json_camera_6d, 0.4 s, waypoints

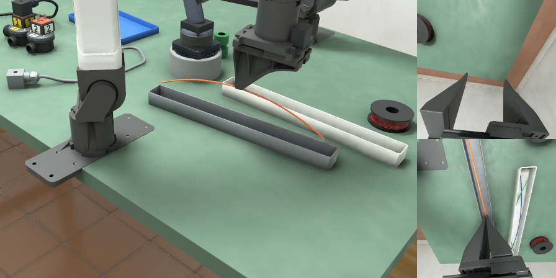R 49 -88 790, -7 82 56, 50 -46 74, 2. L 477 -208 919, 2 84 54, 63 -43 65, 75. Camera 1264, 5 -83 -55
{"right": {"position": [0.049, -0.088, 0.790], "rotation": [-0.865, -0.331, 0.378, 0.497, -0.460, 0.736], "gripper": 0.002}, "left": {"position": [0.477, -0.208, 0.919], "rotation": [-0.777, -0.327, 0.537, 0.629, -0.434, 0.645], "gripper": 0.075}}

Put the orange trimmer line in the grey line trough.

{"right": {"position": [0.051, -0.086, 0.794], "rotation": [-0.855, -0.335, 0.395, 0.514, -0.458, 0.725], "gripper": 0.002}, "left": {"position": [0.477, -0.208, 0.918], "rotation": [-0.777, -0.327, 0.538, 0.629, -0.434, 0.645], "gripper": 0.075}}
